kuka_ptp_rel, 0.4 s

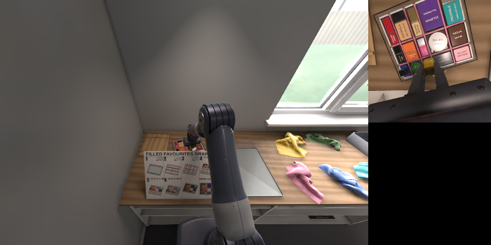R joints -10 54 80 1 34 -4, 597 98 112, 21 5 -98, 23 -97 0, 21. Torso joints 589. Base. Camera 27 153 825, 77 -1 -64, -1 -100 0

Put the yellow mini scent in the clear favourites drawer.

PTP_REL {A1 -1.19, A2 0.53, A3 1.26, A4 0.26, A5 -1.90, A6 -0.34}
GRIP(0.0)
